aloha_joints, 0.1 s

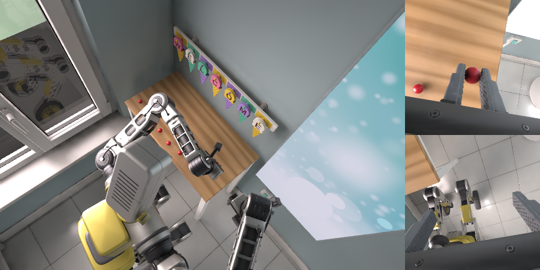R joints -11 141 46 94 145 -105 39, 330 -233 286, 0 0 -100, 0 -100 0, 110. L joints 115 13 -85 108 86 -98 100, 410 -2 137, 51 6 -86, 12 -99 0, 21. Torso joints 158. Base. Camera 98 -226 1178, 29 32 -90, 84 -54 8
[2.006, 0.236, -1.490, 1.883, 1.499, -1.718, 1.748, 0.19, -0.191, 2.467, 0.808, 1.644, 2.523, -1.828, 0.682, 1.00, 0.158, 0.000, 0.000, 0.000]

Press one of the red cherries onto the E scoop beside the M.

[2.091, 0.227, -1.546, 1.895, 1.330, -1.703, 1.750, 0.00, -0.191, 2.466, 0.807, 1.647, 2.522, -1.826, 0.683, 1.00, 0.159, 0.000, 0.000, 0.000]
